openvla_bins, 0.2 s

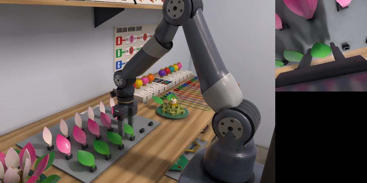R -47 160 957, 1 95 32, 53 -27 80, 55. Base. Camera 525, 4 -94 -34

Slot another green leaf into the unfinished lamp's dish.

131 115 126 128 130 129 116 128 128 128
